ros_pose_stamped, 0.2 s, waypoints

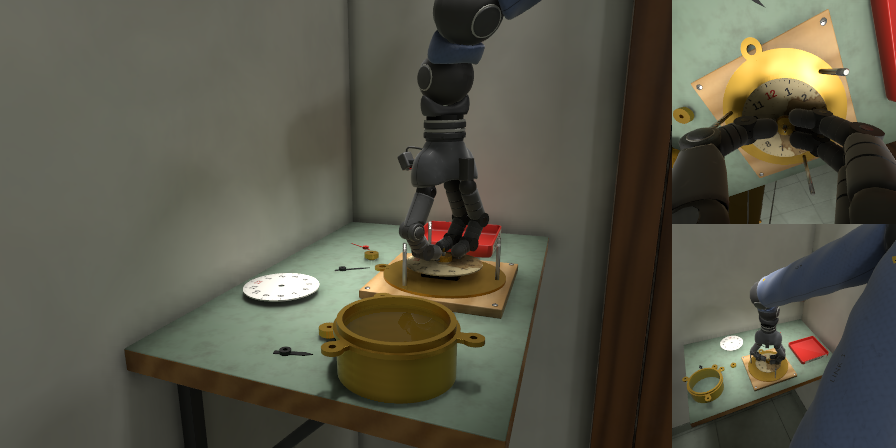R 684 -14 46, 0 0 -100, 30 -95 0, 13, tips 0 -19 158, 15 15 160, -15 18 160. Base. Camera 41 374 279, 92 -31 -23, -33 -94 -3
pose: {position: {x: 0.6843, y: -0.0136, z: 0.0459}, orientation: {x: -0.988, y: -0.152, z: 0.000, w: 0.000}}
gripper: {position: 0.0129}
thumb: {thumb_x: 0.0000, thumb_y: -0.0189, thumb_z: 0.1584}
index: {index_x: 0.0152, index_y: 0.0148, index_z: 0.1602}
middle: {middle_x: -0.0152, middle_y: 0.0181, middle_z: 0.1605}
base: {forward: 0.0000, left: 0.0000, turn_left: 0.000}

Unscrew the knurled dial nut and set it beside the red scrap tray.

pose: {position: {x: 0.6813, y: -0.0137, z: 0.0447}, orientation: {x: -0.932, y: -0.363, z: 0.000, w: 0.001}}
gripper: {position: 0.0000}
thumb: {thumb_x: 0.0000, thumb_y: -0.0081, thumb_z: 0.1524}
index: {index_x: 0.0152, index_y: 0.0067, index_z: 0.1562}
middle: {middle_x: -0.0152, middle_y: 0.0068, middle_z: 0.1546}
